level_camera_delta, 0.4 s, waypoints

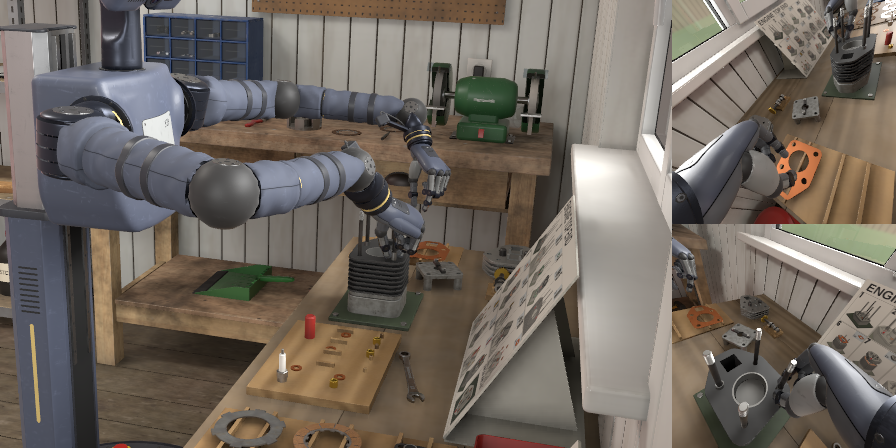R 125 489 1449, -7 93 36, 98 0 20, 0, tips 15 36 124, 16 57 125, 7 43 68, -10 41 61, -22 41 55. L 210 504 1839, -15 98 -14, -59 3 81, 10, tips 15 -29 124, 15 -65 126, 6 -43 74, -10 -40 66, -21 -39 60. Base. Camera 608, 1 29 96, 100 -4 0

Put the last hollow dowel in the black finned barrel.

R500501500500500500504t500497500i500503500m500500500r500500500l500500500 L500500500500500500499t500500500i500500500m500500500r500500500l500500500 B500500500
